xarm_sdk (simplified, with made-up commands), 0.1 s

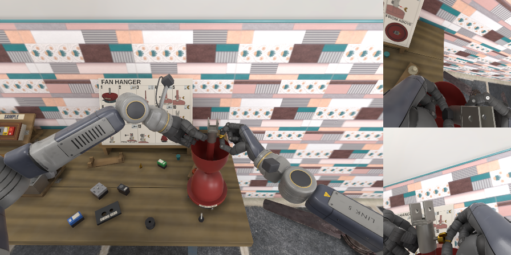R 546 -84 1033, 43 83 -36, 79 -15 60, 0, tips 18 39 105, 19 51 107, 6 45 63, -10 43 56, -22 42 51. L 527 -48 1041, -28 -88 -38, -81 1 58, 5, tips 17 -32 107, 18 -60 108, 6 -45 63, -10 -43 56, -22 -42 51. Base. Head 0 36. Camera 122 0 1380, 81 0 -59, 0 -100 0
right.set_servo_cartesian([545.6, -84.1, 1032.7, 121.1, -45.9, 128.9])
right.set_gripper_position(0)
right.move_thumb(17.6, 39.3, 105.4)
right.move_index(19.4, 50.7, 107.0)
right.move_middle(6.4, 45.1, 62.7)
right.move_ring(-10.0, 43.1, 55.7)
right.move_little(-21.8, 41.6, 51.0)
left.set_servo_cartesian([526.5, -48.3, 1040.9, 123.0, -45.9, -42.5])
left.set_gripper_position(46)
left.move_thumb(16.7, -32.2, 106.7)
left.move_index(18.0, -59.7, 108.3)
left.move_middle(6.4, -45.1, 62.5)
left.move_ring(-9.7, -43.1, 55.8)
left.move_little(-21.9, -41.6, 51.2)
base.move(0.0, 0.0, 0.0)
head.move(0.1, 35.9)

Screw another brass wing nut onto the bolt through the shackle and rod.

right.set_servo_cartesian([546.7, -83.5, 1034.0, 121.1, -45.8, 128.8])
right.move_thumb(20.3, 53.1, 98.1)
right.move_index(22.3, 38.2, 98.2)
right.move_middle(6.4, 45.1, 62.6)
right.move_ring(-10.1, 43.4, 55.5)
right.move_little(-21.4, 41.6, 51.0)
left.set_servo_cartesian([526.2, -48.4, 1041.1, 123.0, -45.9, -42.5])
left.set_gripper_position(0)
left.move_thumb(18.0, -48.1, 97.8)
left.move_index(22.4, -41.9, 96.4)
left.move_middle(6.4, -45.1, 62.4)
left.move_ring(-9.8, -43.3, 55.6)
left.move_little(-21.6, -41.6, 51.2)
base.move(0.0, 0.1, 0.0)
